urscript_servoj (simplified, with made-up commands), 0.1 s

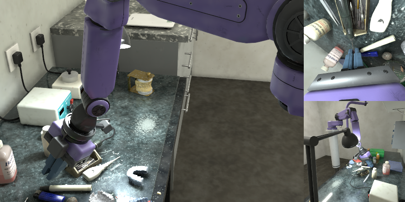R joints -27 26 83 82 -65 -23 -31, 587 149 40, 38 36 -85, -89 -9 -44, 6. Camera 7 426 583, 59 -62 -51, -72 -69 0
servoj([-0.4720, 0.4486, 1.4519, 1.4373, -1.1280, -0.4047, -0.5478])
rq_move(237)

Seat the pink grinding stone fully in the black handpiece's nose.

servoj([-0.3491, 0.3646, 1.4714, 1.4212, -1.3042, -0.5287, -0.4171])
rq_move(254)
